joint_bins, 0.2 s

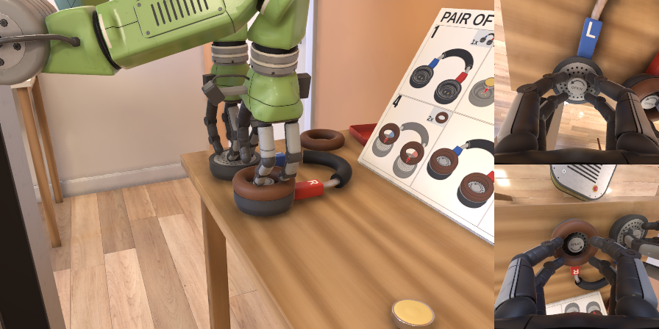R joints -7 -24 62 68 68 -139 -47, 421 -97 71, -9 23 -97, -36 90 24, 39, tips 19 -27 146, 18 27 147, -18 27 147, -18 -28 147. L joints -30 -17 33 95 58 -146 -147, 367 36 48, 0 1 -100, 57 -82 -1, 25, tips 19 21 147, 18 -21 146, -18 -21 147, -18 21 146. Torso joints 748. Base. Camera 426 -704 317, -5 93 -38, 100 4 -3

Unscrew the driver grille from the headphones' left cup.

128 128 128 128 128 128 128 92 128 128 128 128 128 128 128 128 128 128 128 128 128 130 124 128 124 133 124 52 128 128 128 128 128 128 128 128 128 128 128 128 128 128 128 128
